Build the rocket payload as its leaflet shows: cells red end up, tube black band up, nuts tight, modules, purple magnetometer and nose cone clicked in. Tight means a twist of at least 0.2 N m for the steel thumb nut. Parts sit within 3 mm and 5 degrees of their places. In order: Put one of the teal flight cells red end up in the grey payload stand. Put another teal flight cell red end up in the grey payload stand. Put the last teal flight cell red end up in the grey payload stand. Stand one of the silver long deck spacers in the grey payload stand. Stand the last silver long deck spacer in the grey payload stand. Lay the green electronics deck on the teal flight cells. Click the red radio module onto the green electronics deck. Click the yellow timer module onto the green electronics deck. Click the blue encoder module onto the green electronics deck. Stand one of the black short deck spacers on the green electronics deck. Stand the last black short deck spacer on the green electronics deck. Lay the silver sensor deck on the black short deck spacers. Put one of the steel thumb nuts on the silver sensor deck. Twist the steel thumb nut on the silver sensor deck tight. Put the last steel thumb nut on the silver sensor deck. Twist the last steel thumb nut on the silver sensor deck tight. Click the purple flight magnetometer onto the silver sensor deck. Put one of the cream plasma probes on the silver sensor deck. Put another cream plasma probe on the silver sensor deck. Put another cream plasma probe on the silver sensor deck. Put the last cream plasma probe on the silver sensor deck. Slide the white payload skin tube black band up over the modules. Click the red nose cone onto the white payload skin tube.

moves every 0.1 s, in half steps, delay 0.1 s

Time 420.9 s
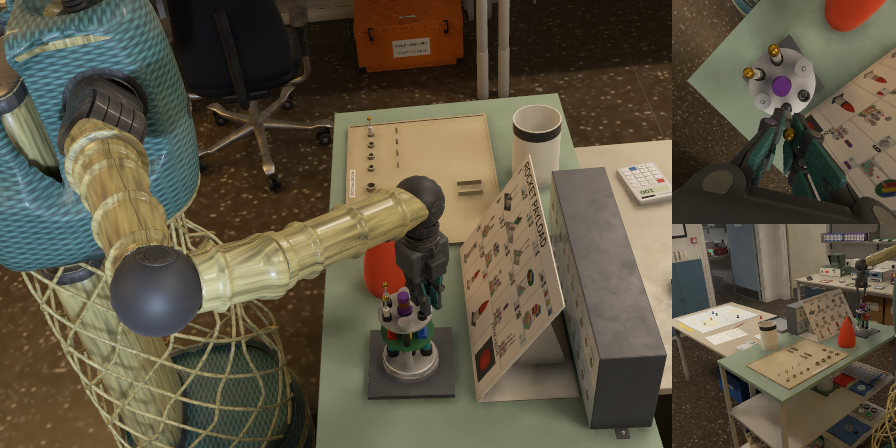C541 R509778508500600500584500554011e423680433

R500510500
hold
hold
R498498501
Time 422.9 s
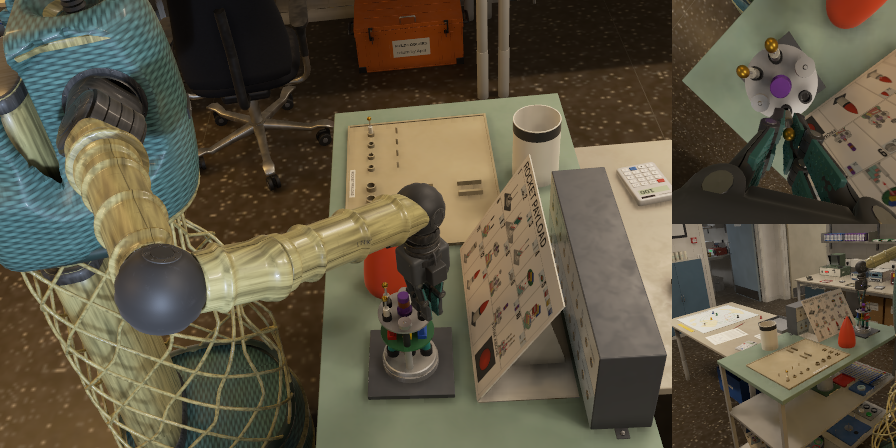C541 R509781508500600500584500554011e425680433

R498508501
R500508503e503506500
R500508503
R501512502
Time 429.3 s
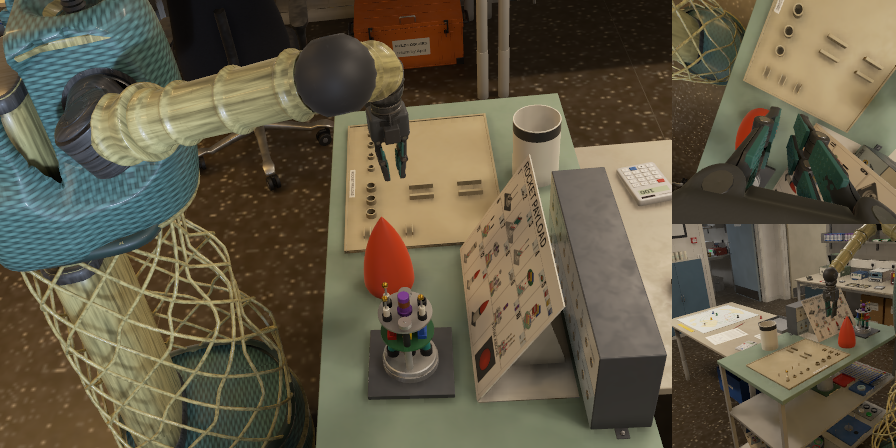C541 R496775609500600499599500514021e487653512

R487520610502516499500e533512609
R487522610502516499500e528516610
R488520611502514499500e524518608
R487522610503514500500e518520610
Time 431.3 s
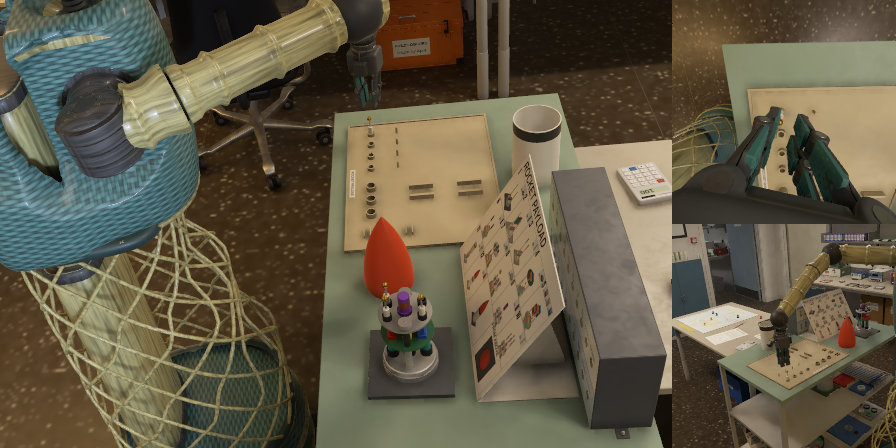C541 R483805718500600499594500467021e485688614

R502508503
R503504500
hold
hold
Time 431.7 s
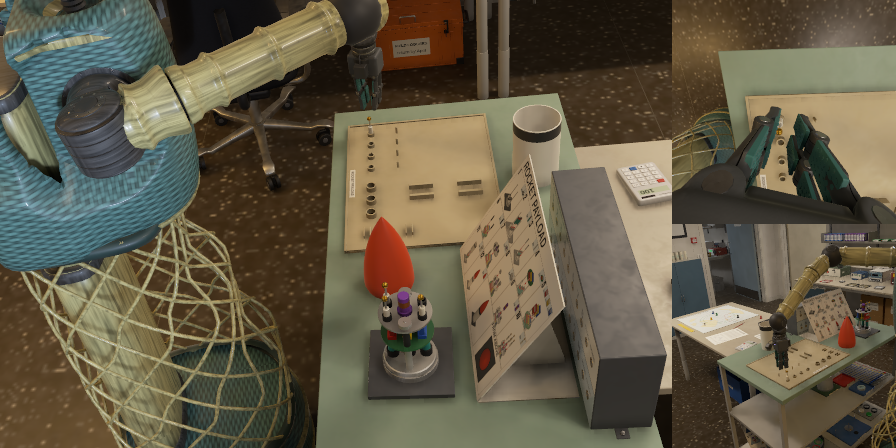C541 R483807719500600500594500467021e485689614

hold
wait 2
R499500498
hold
hold
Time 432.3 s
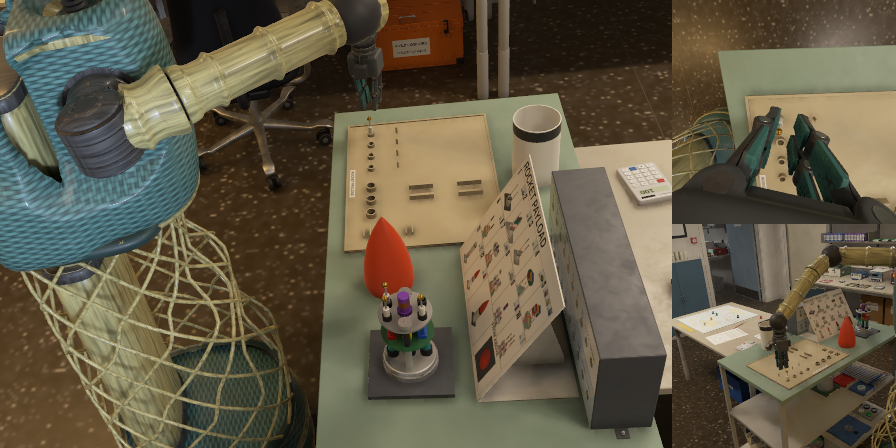C541 R483807718500600500594500467021e485689614

hold
R500500500
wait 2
R496510495500500500507
R494522492
R493542495e499528506
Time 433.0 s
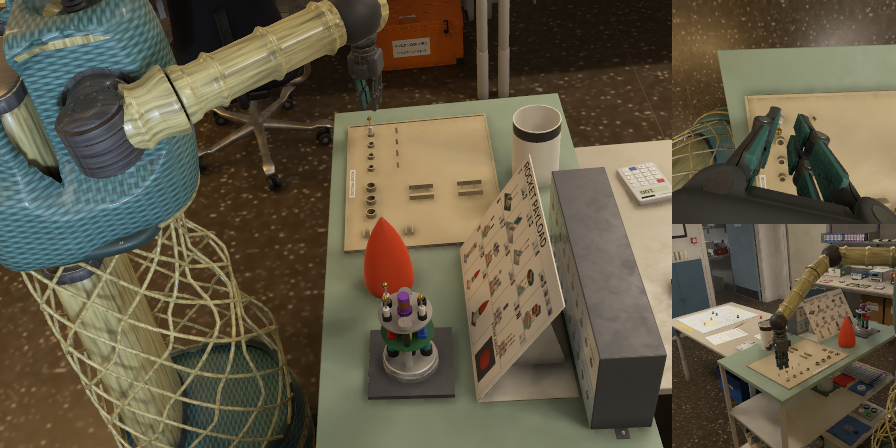C541 R483809718500600500594500466028e485690614

R496558498e497542510
R499560498e497546510
R499548498
R499532498
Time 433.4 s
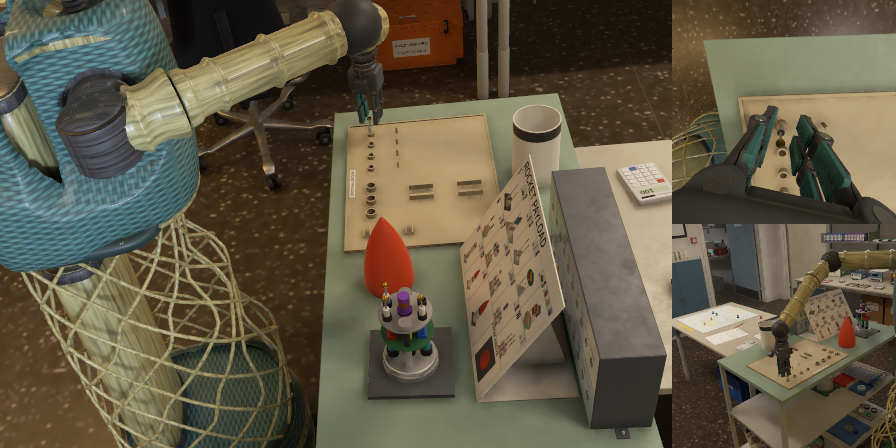C541 R482820717500600500594500466028e484698616

R500522500
R500512500
R497506500
hold
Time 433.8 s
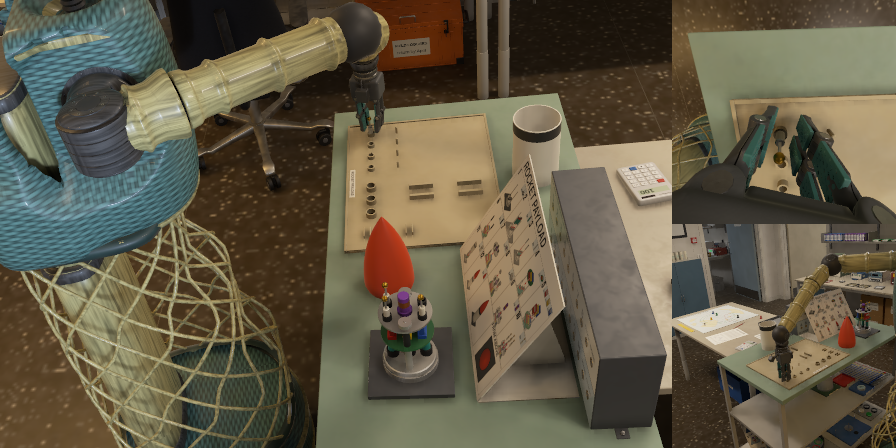C541 R482824717500600500594500466028e484700617

R500500500
hold
hold
hold
hold
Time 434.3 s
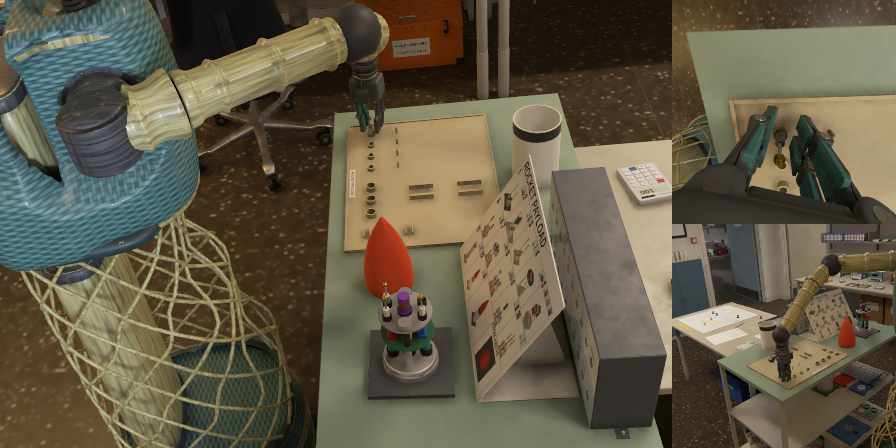C541 R482825717500600500594500466028e484700617

hold
R500500500500502500472
hold
hold
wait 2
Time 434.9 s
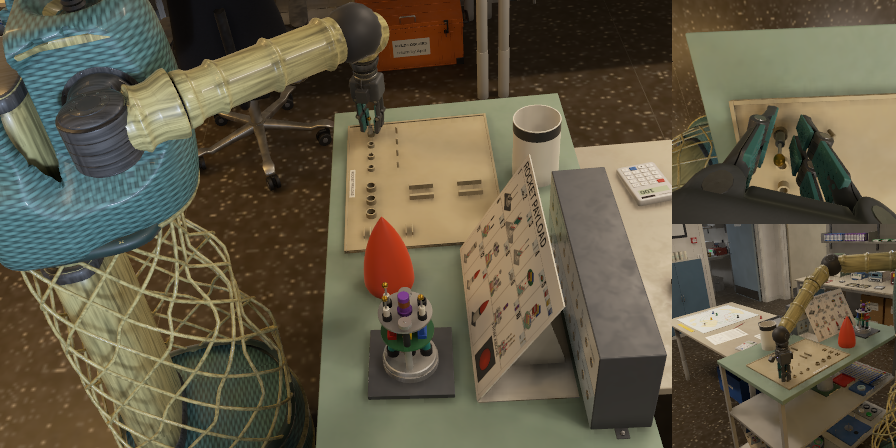C541 R482825717500600500594500466028e484700617

hold
hold
hold
hold
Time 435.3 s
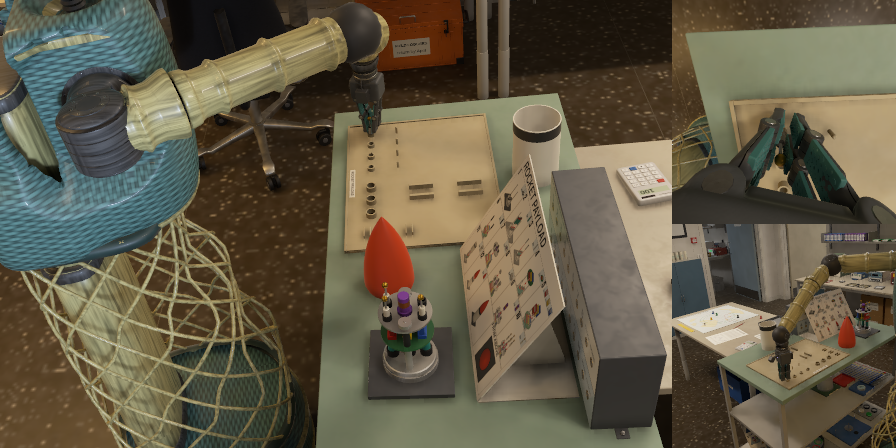C541 R482825717500600500594500466011e484700617

hold
R500484500
R499468498
R500456490e509470485
R503452478e515464473
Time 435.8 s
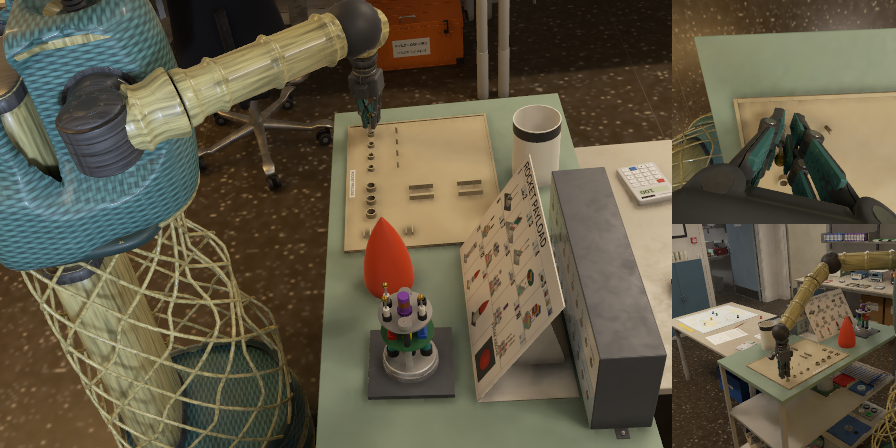C541 R482819717501600500594499466011e485696615

R507448451498502501500e523450451
R512446424e529440434
R512452406500504503500e531436420
R515452399500504503500e529438414
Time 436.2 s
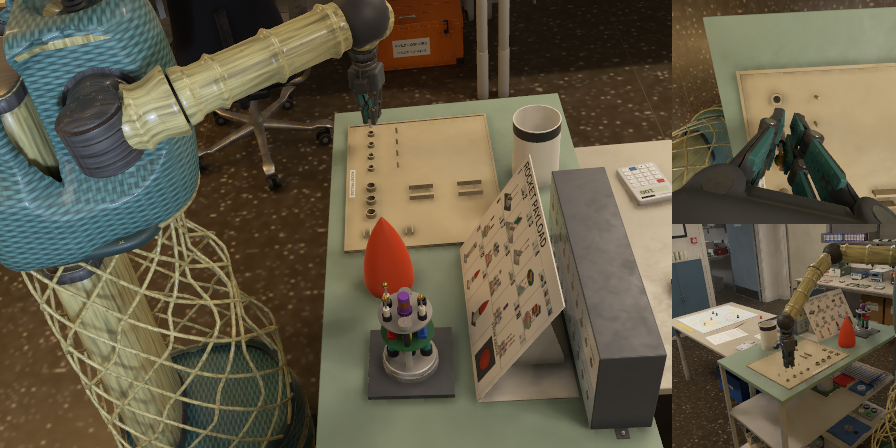C541 R484808702501600500593500464011e490683602

R515456396498506501500e526444408
R513460398e520446410
R515460396498504501500e516448408
R514462395498506501500e512452406
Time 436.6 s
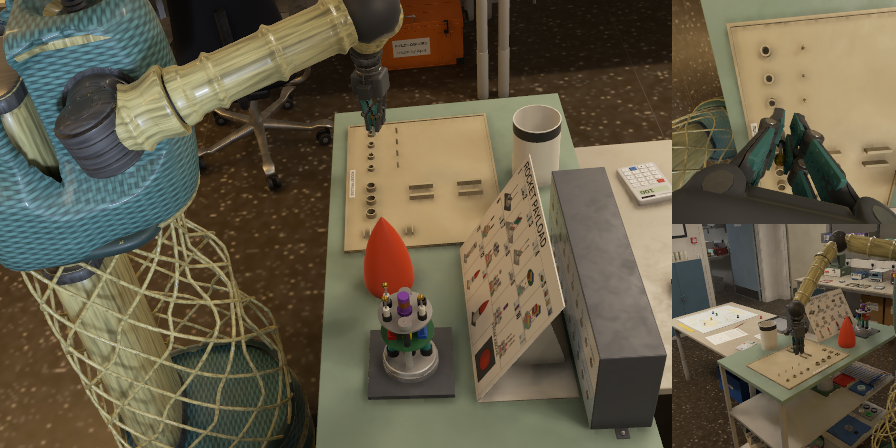C541 R487799680501600500592500461011e495671582

R514464395498506501500e508454404
R516464395498506501500e504456405
R516466395498504501500e500456403
R514466395498504501500e496462401
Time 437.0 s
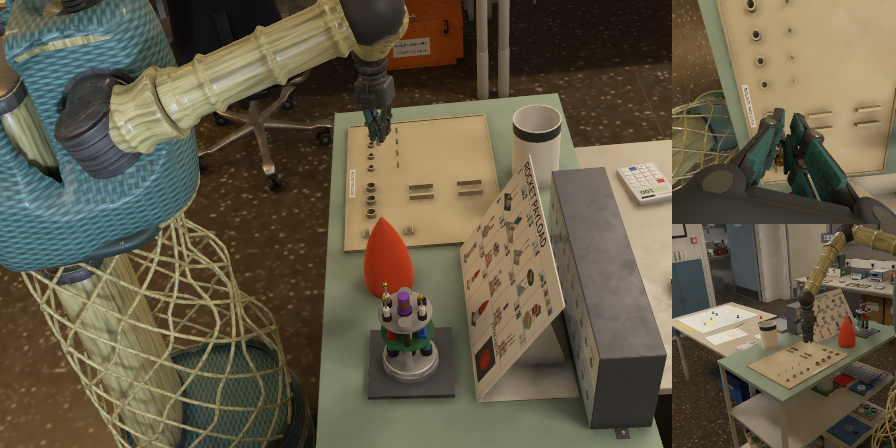C541 R491791658500600500590500457011e496661562

R514466392498506501500e492464397
R514468392498506501500e488466397
R515470394498506501500e483468398
R515470394498506501500e479472397
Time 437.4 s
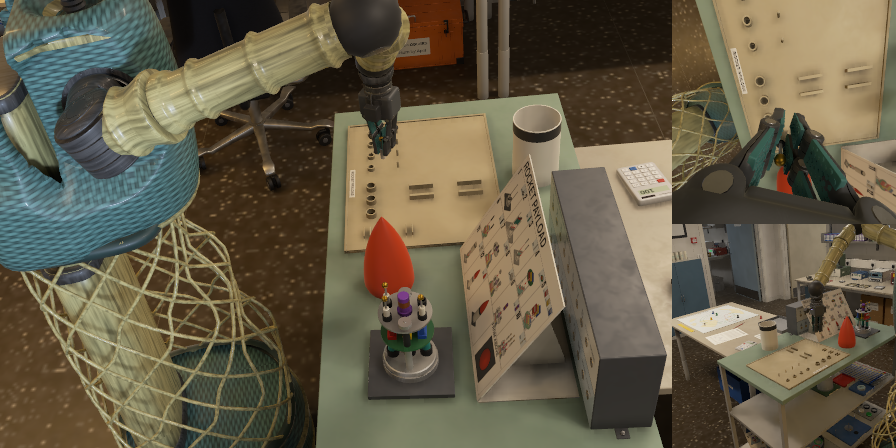C541 R494784635500600500589500454011e493653539

R514470395498506501500e474474393
R515470394498506501500e470478394
R515472394e465482395
R515472394497504500500e460482394
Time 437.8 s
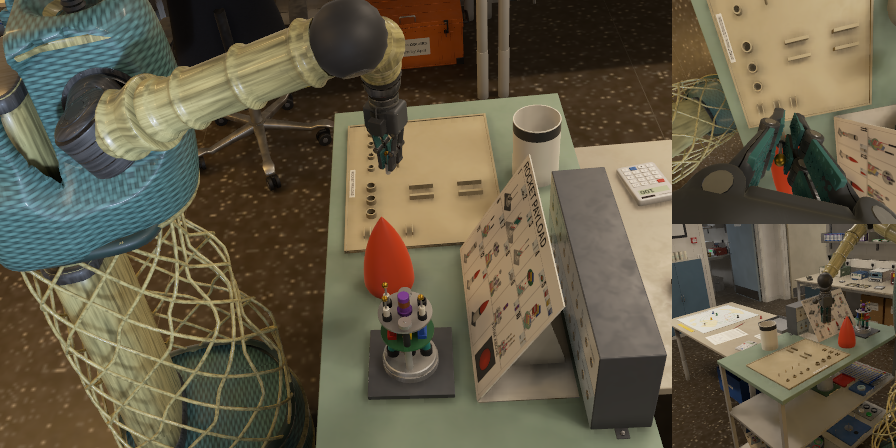C541 R497778612500600501587500450011e486648516

R515472394499506498500e454486394
R514474392498506501500e450490394
R515474394498506501500e446494397
R515476394498506501500e442498398
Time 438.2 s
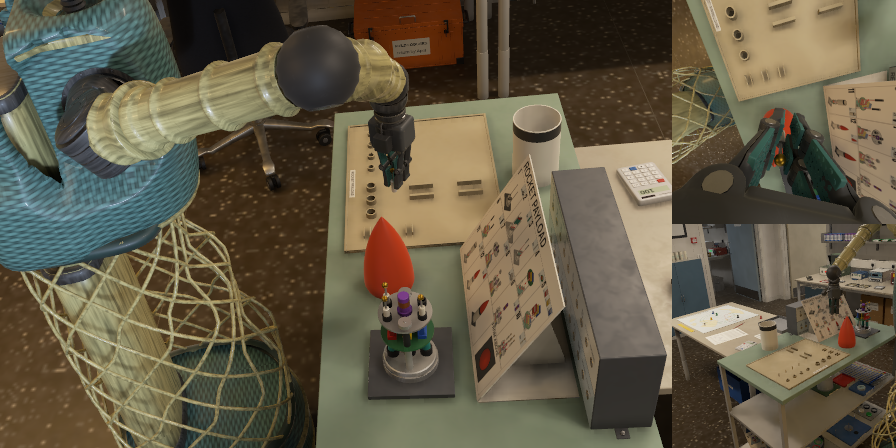C541 R500772589500600501585500447011e475646492

R515476394497506500500e438502399
R514476392497504500500e433508403
R514476392498504501500e430510408
R517478392498506501500e429514411
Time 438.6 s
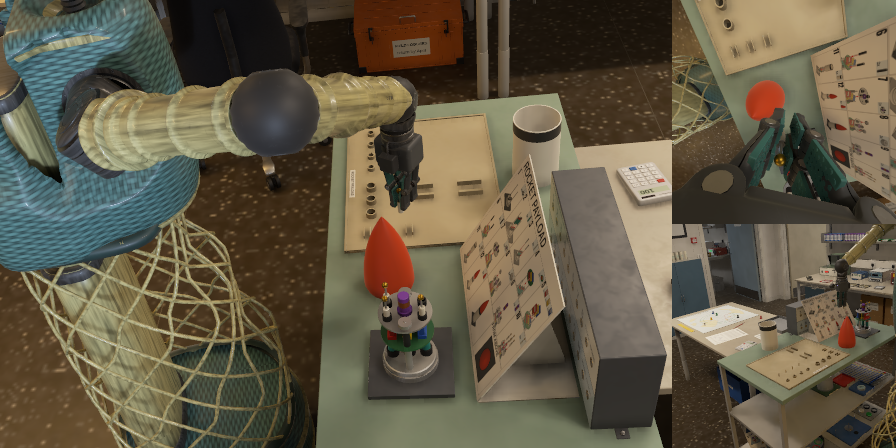C541 R503767565500600501583500444011e460648470

R517482392e427522415
R516484391497504500500e425526419
R516486391497504500500e426534423
R515488394497504500500
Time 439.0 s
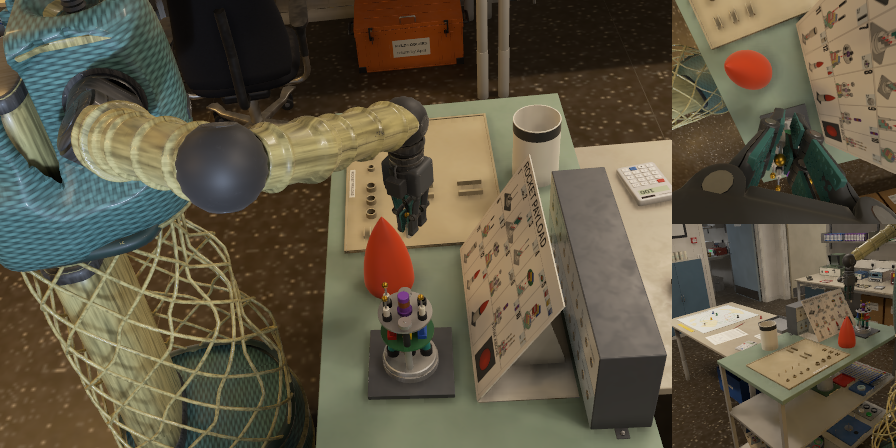C541 R507762539500600501580500441011e444654452

R515498399497504500500
R513508410498504501500e446540451
R510524441
R505540471497502500500
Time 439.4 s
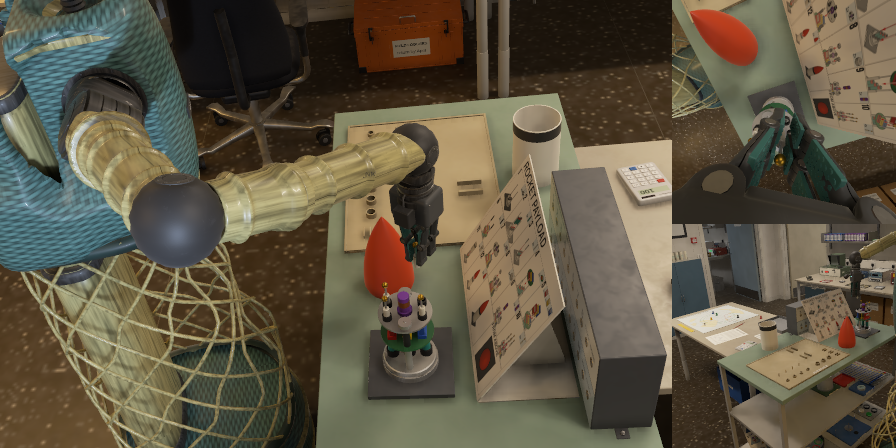C541 R509764524500600501579501439011e433662442

R503556490
R500562500
R500548503e517516505
R500532500e507512499
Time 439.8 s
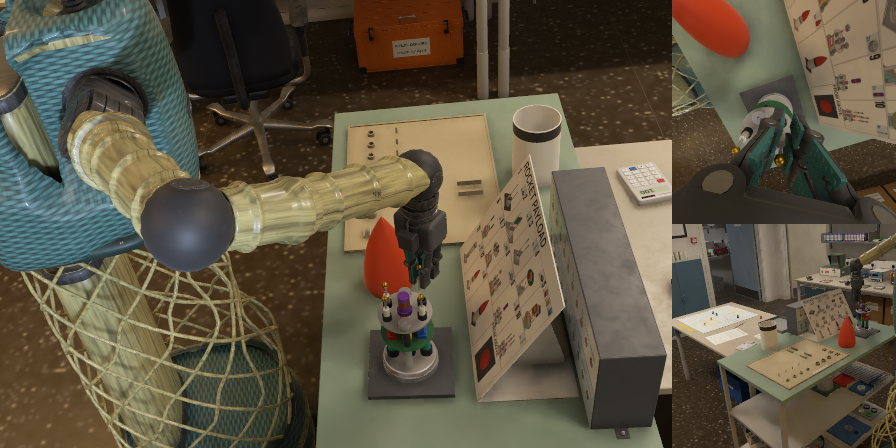C541 R509776523500600499579500439011e437664443

R499518498
R500508500
hold
hold
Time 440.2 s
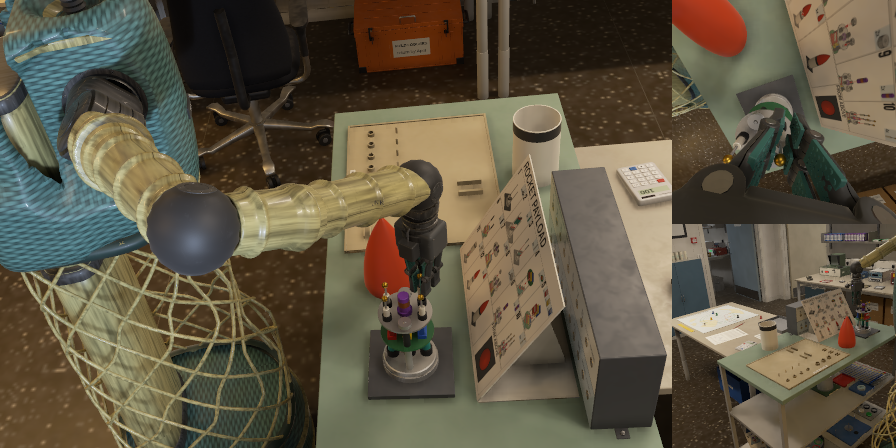C541 R509779522500600500579500439011e437665444

hold
hold
hold
hold
hold
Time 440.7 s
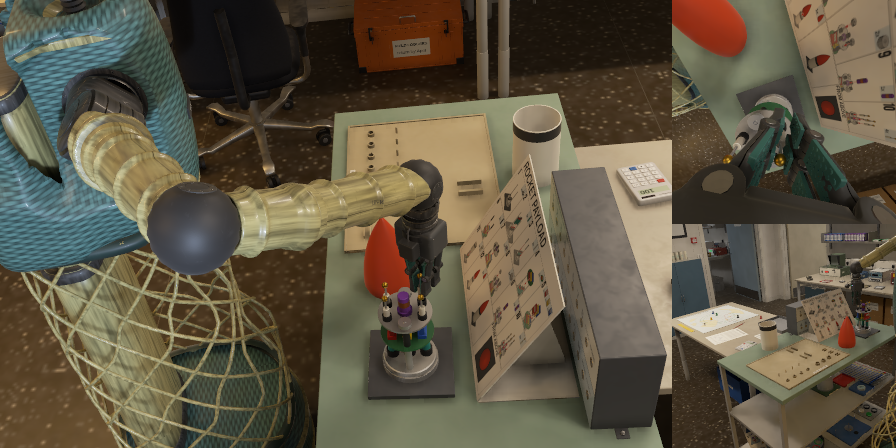C541 R509779522500600500579500439011e438665444

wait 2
R498500504
hold
R498498501
hold
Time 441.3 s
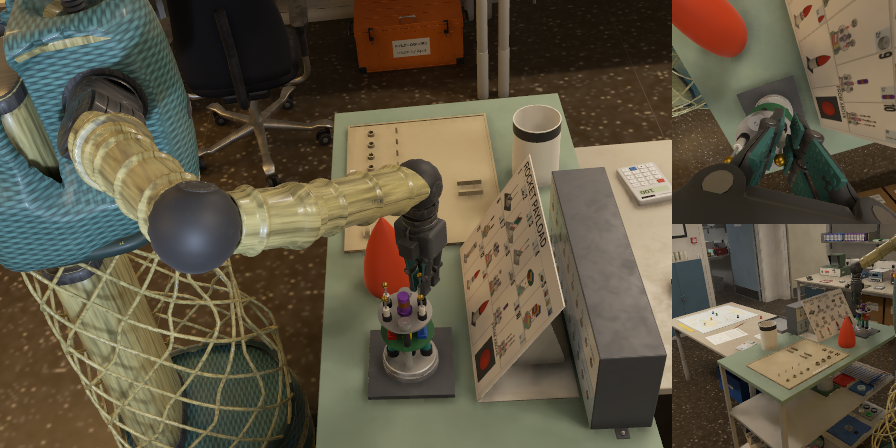C541 R509779522500600500579500439011e438665444

hold
hold
R500502503
R500504503
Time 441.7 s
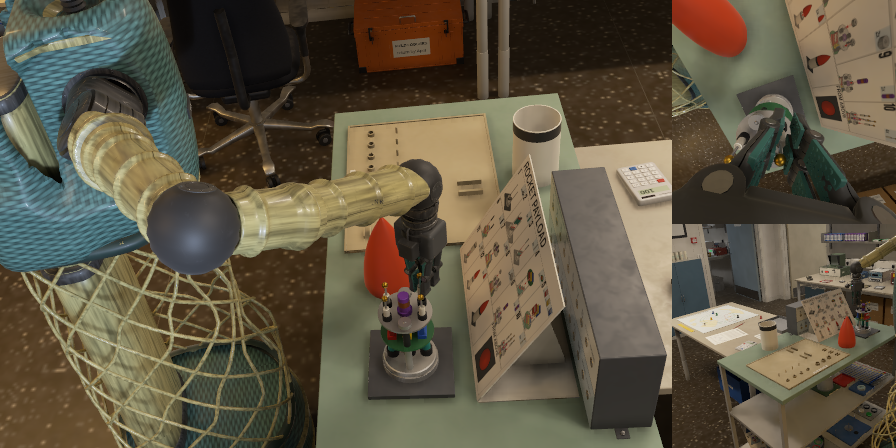C541 R509779522500600500579500439011e438665444

R500506500
R500508500
R498508501
R498508501
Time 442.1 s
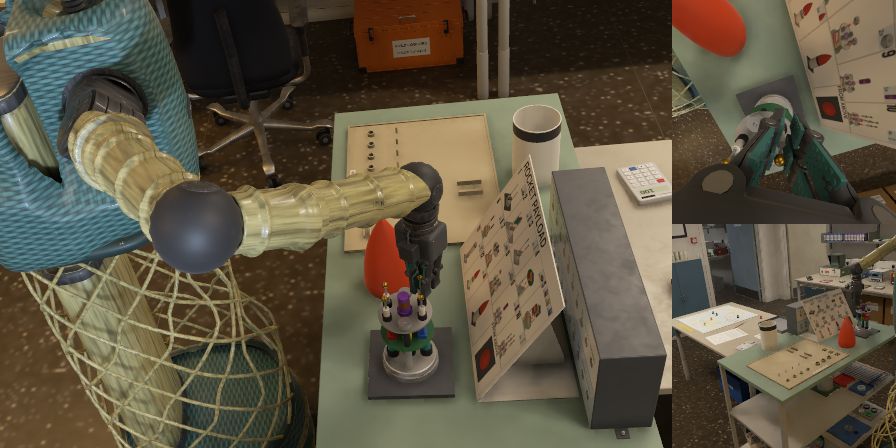C541 R509781522500600500579500439011e439665444

R498508501
R500508503
R498510501
R500512500
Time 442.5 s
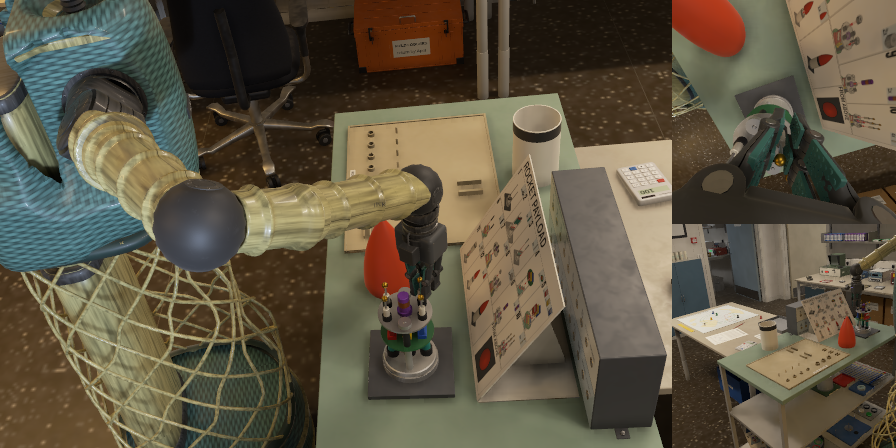C541 R509783523500600499579499439011e440665445

R500510500
R498508501
hold
R498502501500500500500
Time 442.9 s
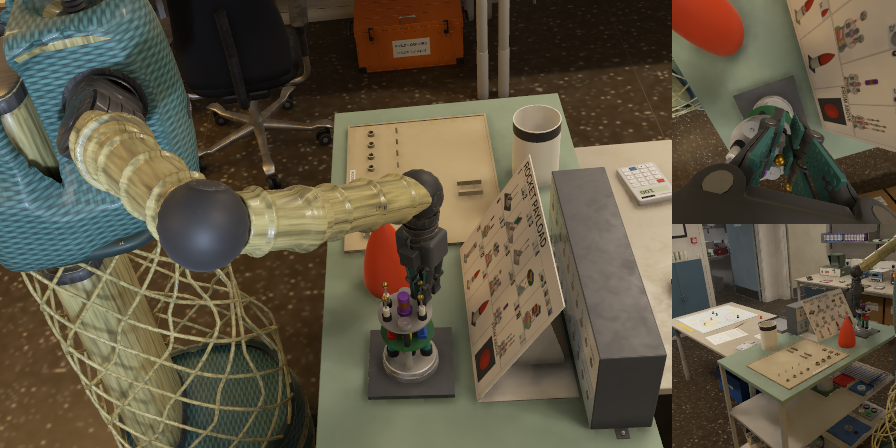C541 R509785523500600500579500439011e440666445

hold
hold
R500500500
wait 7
R498500501500500500510
hold
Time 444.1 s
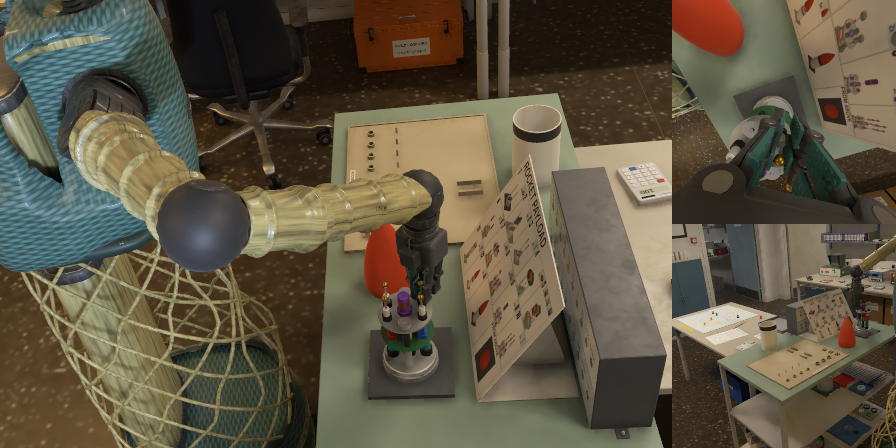C541 R509785522500600500579500438017e440666445

hold
R501498502
hold
hold
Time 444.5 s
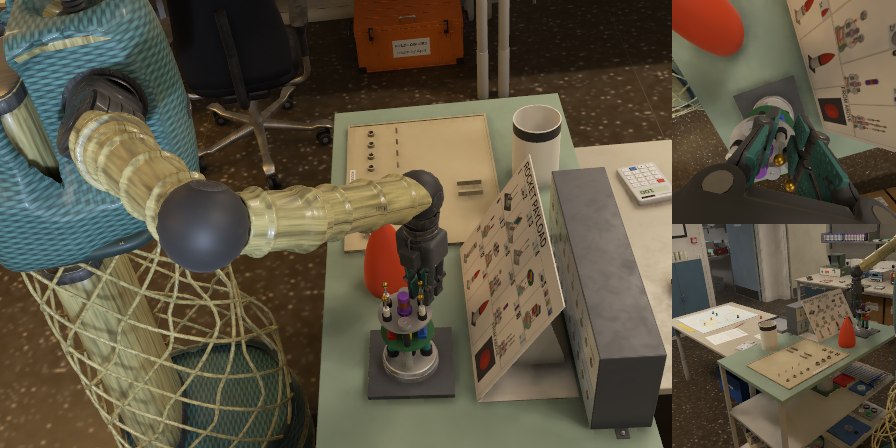C541 R509785522500600500579500438021e440666445

R498496501
R498486501
R498470501
R498442501
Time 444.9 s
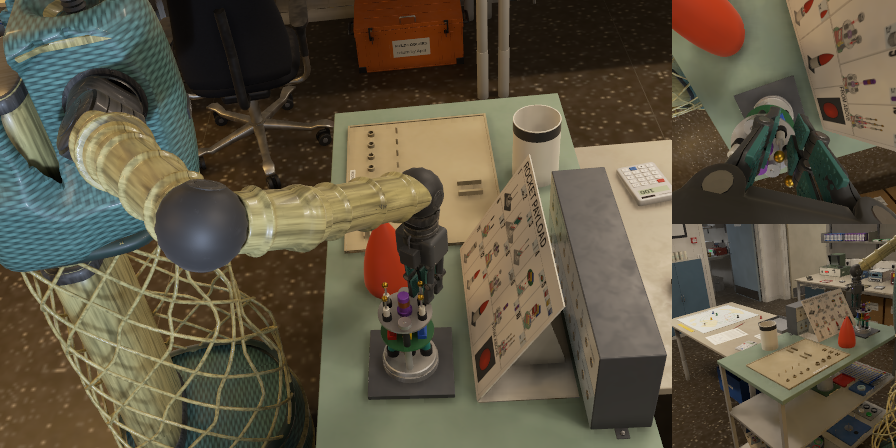C541 R509782522500600500579500439021e439665445

R500420503e468486485
R502422506500502500500
R507436515500504500500
R525448541498506501500
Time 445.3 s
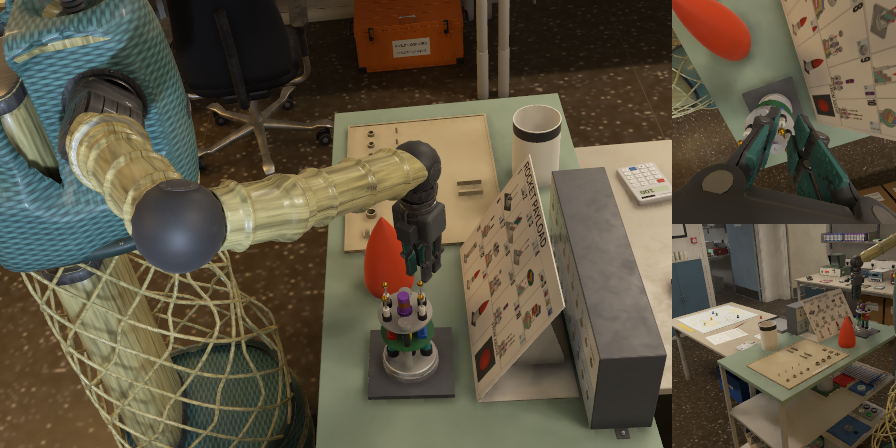C541 R510765525501600500578500437021e434661443

R541458567498510501500e557448557
R551466587498514501500e574452571
R553472593500516500500
R554478595502516499500
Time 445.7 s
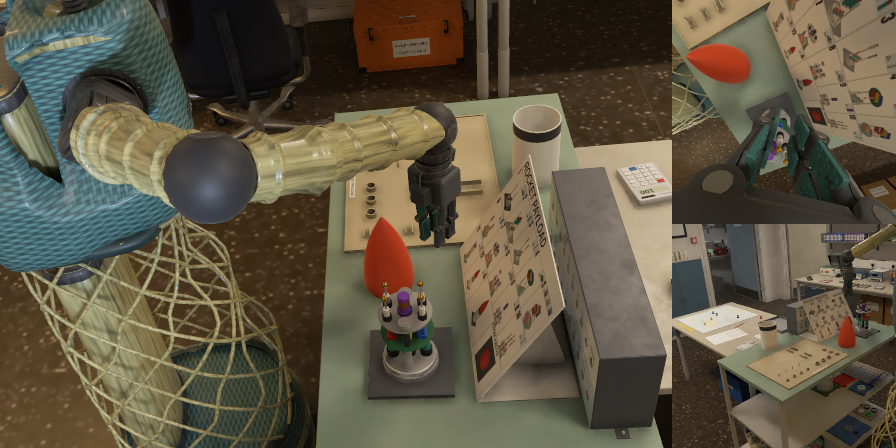C541 R520758540500600499572500430021e448650458

R556482593502518499500
R557486595502518499500e570476588
R559488597500518500500e567484587
R557492595500518500500e562488588
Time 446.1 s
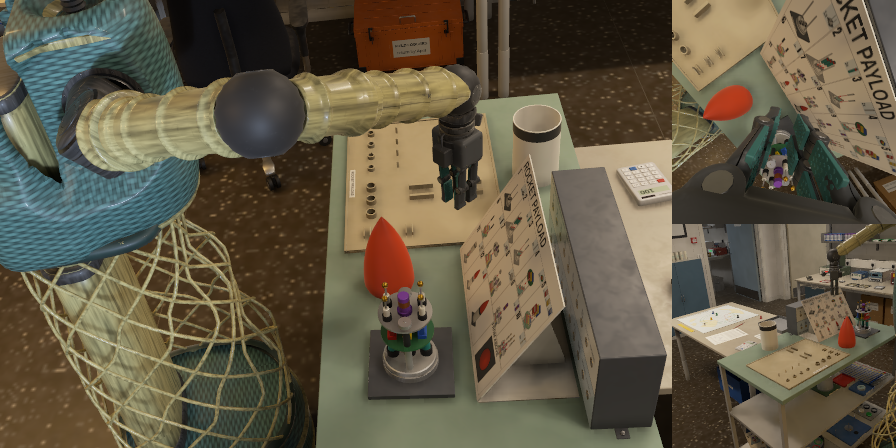C541 R532755561499600500562500421021e464644477

R556494593500518497500e558492589
R556496593500520497500e554496590
R557498595502520499500e550500593
R559500597502520499500e549506594
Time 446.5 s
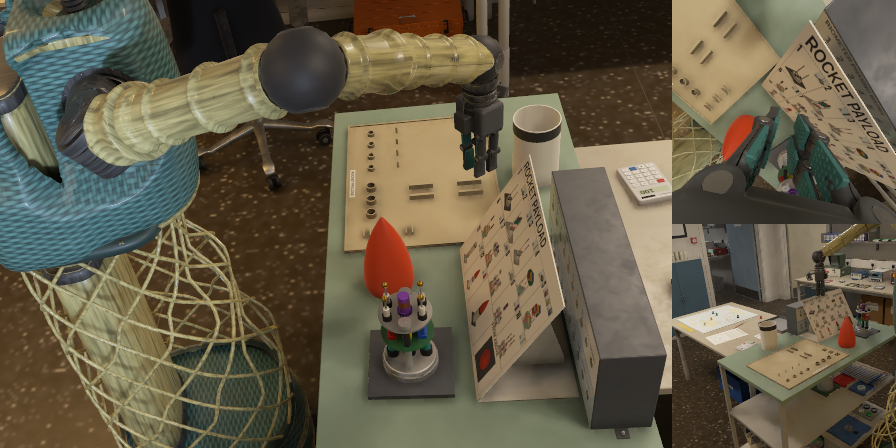C541 R544755582499600500550500413021e477643498

R559504594500520497500e546510594
R559504594500520497500e542514595
R556508593500520497500e540520596
R556512593500518497500e537526595
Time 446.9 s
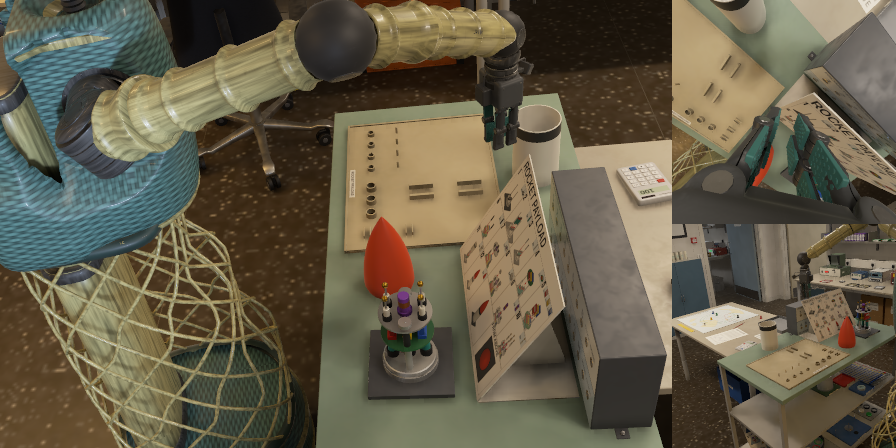C541 R556756602499600500537500407021e486646519

R559514594502518499500e534532598
R559518591502518499500e531538600
R558522592500518497500e528544600
R555528589500518497500e525550600
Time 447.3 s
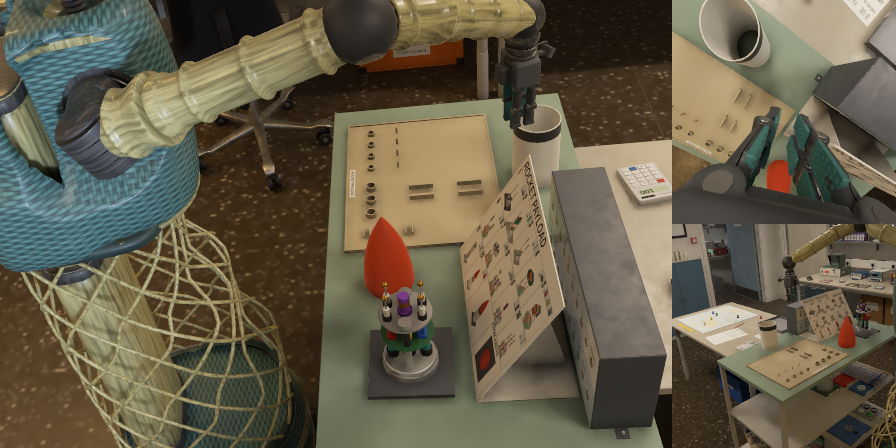C541 R569760623499600500524500403021e494655541

R555536586500518497500e523560599
R553548583500516497500e520572599
R550558576500516497500e513576594
R538564557500514497500e510572577
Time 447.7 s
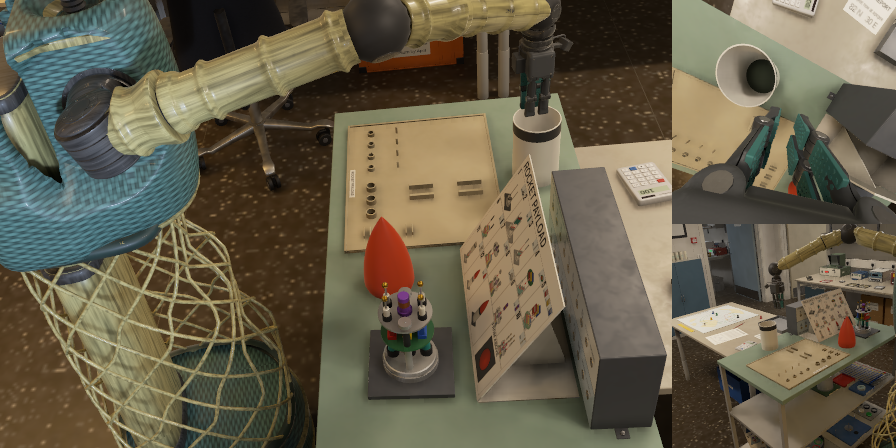C541 R580770641499600500512500401021e498670563

R525562534499510496500e505558552
R514548514499506496500
R507530502500504497500
R503514498
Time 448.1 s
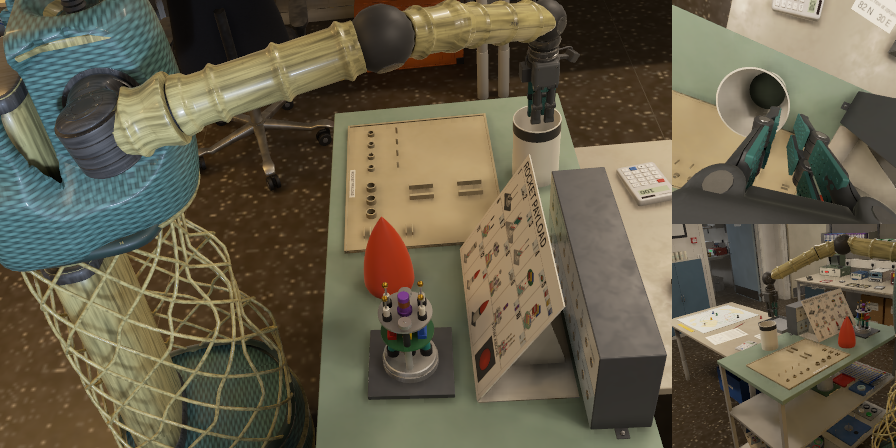C541 R583780646499600500506500400021e499680572

R502508499
R502504499
R500502497500502500500
hold
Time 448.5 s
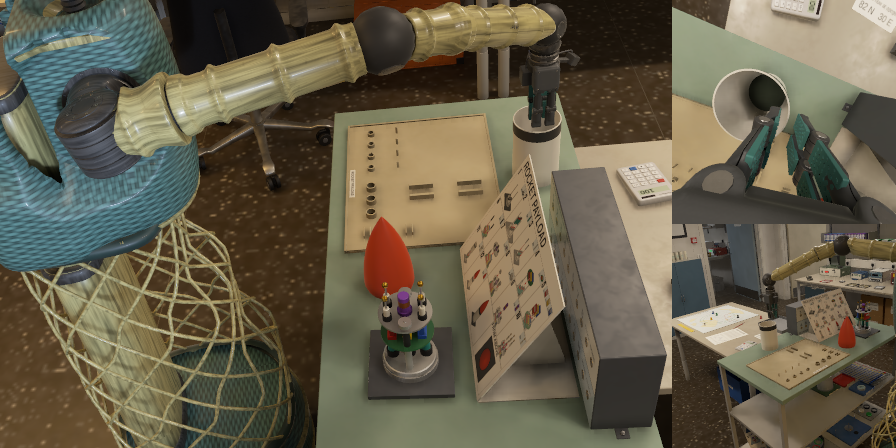C541 R583781646500600500505500400021e499681572

hold
hold
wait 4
R501510502500500500509
R504522502
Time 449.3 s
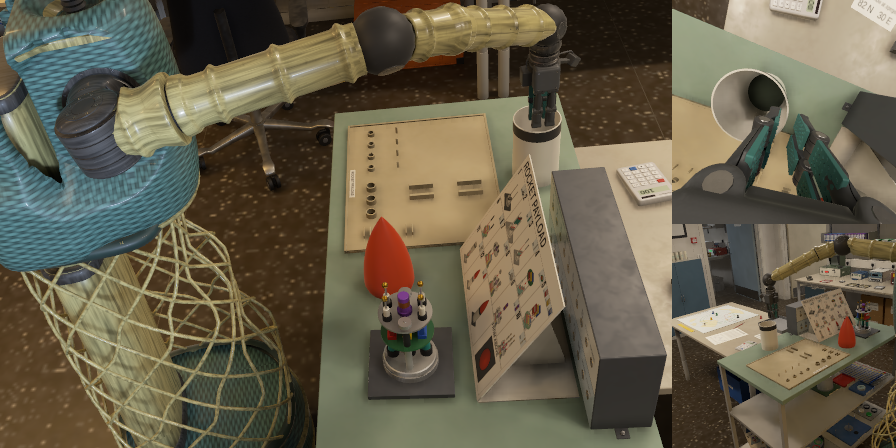C541 R583782646500600500505500400021e499681572

R503534500
R501538502
R500532500
R498522501
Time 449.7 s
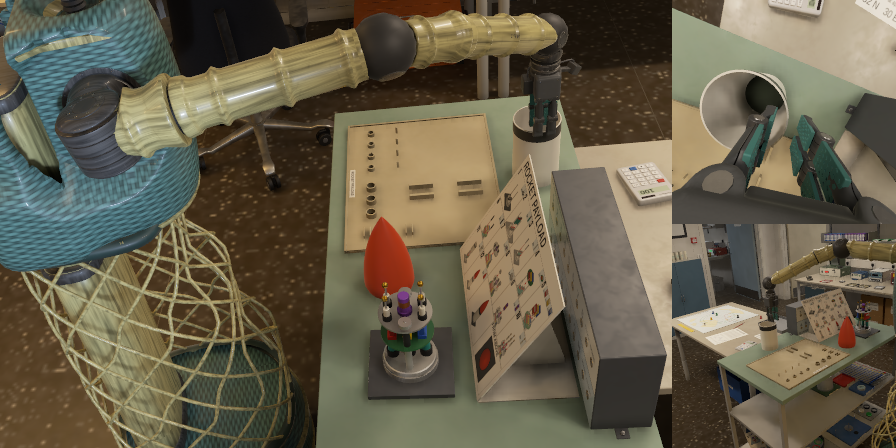C541 R584789646499600500505500400030e499686574

R498510501
R498506501
R500502500
hold
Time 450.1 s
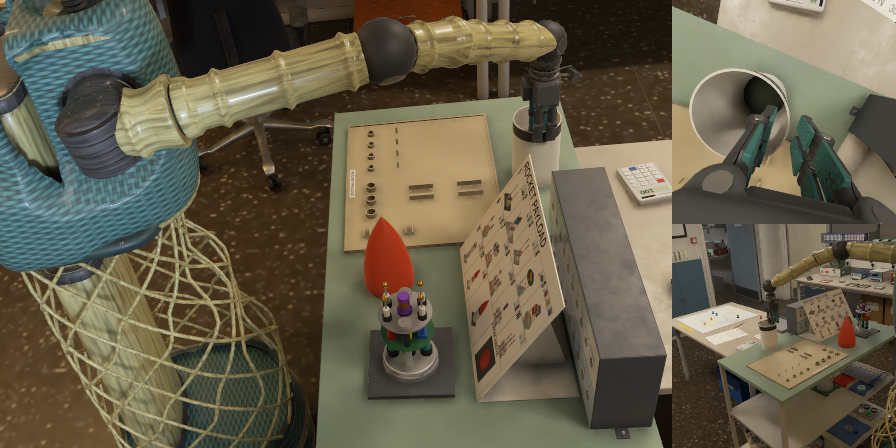C541 R584791646500600500505500400030e499687574

hold
hold
R500498500500500500470
hold
hold
